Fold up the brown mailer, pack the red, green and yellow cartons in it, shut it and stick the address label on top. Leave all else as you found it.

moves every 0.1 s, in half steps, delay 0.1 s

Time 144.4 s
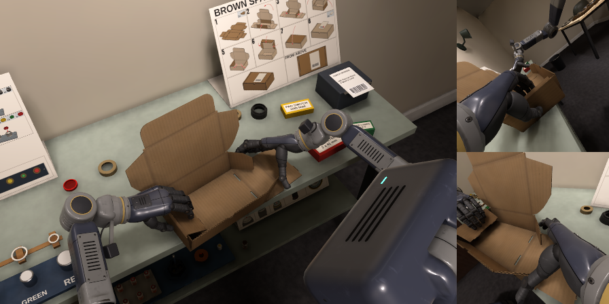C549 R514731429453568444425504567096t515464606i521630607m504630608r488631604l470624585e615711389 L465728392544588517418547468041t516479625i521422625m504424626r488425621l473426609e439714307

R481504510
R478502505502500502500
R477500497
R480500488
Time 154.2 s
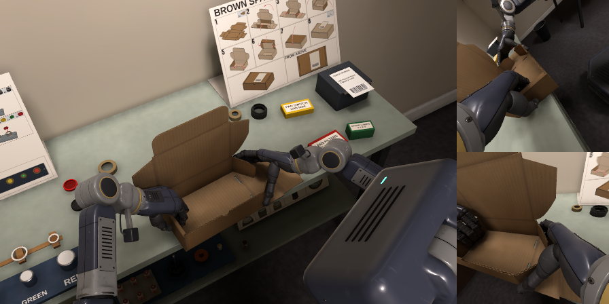C549 R507732422436568464447495585096t513475616i520623612m504616619r488616616l472612596e619718379 L461731390506600503410507457004t515459622i521439624m504441624r488437620l473437609e434706309

Lt502477490i499515494m500506498l500502500
Lt502476489r500502500
Lt503475488i499516493m501507497r500502500l500501500
Lt503474487i499518493m501508496r500503499l500501500
hold
Lt502479491i500514495m500507497
Rt501501500i501496503m500498500 Lt501493497i501504498m500502499r500499500
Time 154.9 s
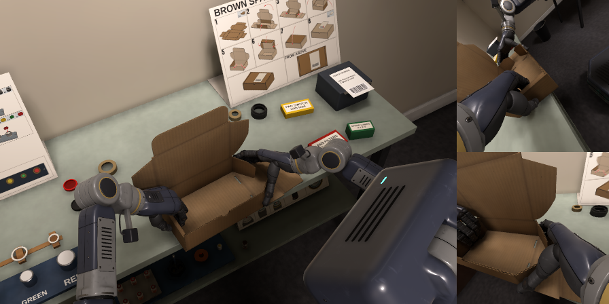C549 R507732422436568464447495585096t513475616i520623612m504616619r488616616l472612596e619718379 L460731390506600503410507457003t515459622i520440624m504441624r488441620l473440609e434706309

L502498498t500501500i501499500m500499500r500498501l500499500
Lt500502500i500498500m500497500r500496501l500497500
Rt501503501i501493504m500497502r499498502l500498502 Lt500502500i500497500m500497500r500495501l500495500
Lt500502499i500496500m500496500r500495500l500495500
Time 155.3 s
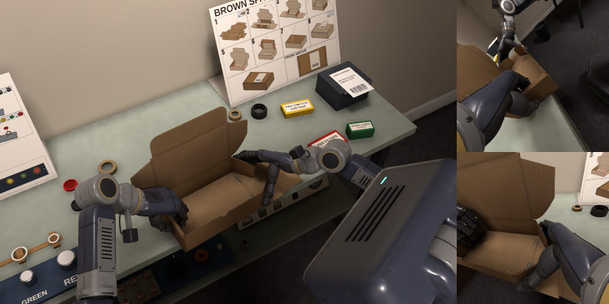C549 R506733422436568464447495585096t514475616i521623613m504615620r488616617l472612596e619718379 L461731390506600503410507458012t516464623i521436625m504438624r488438621l473437609e434707309

Lt499515500i500486500m500488500r500489500l500487500
Rt499503502i500493504r500498501l500499501 Lt499520500i499482500m500486501r500489501l500486500
Rr500498501l500499501 Lt499519500i499483500m500483501r500490501
Rt501505502i499498501m500502498r500503498l500504496 Lt500511500i500495500m500488500
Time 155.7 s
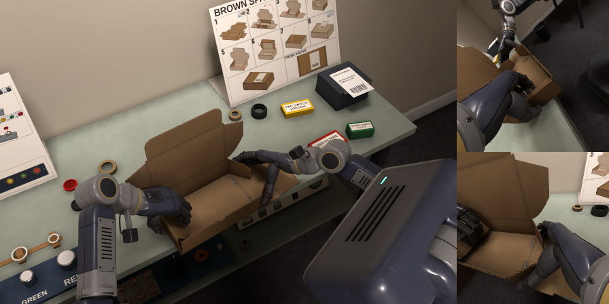C549 R506733422436568463447495584096t514479618i521616617m504613621r487613619l472610598e619718379 L461731390507600503410507458048t515483624i520418625m504423625r488426622l473422609e434707309

Rt502498499i500501500m500505497r500505496 Lt500501500i500504500m500492500
Rt500497499m500504498 Lt500496501i501508501m500502501
Rt500496498i500501500 Lm500507501
Rt500499499 Lt501491500i500503500m500501500
